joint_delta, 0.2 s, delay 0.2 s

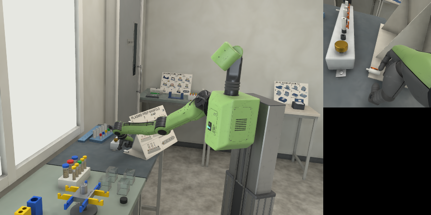R joints 28 45 43 -90 125, 381 -681 40, 13 -22 -97, -86 -52 0, 21, tips 16 21 107, 17 71 108, 6 44 74, -10 40 66. Torso joints 786. Base. Camera 747 1072 803, -32 -91 -25, -95 32 6

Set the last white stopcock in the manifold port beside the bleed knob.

R498501488513514495t501502500i500497500m500500500r500500500
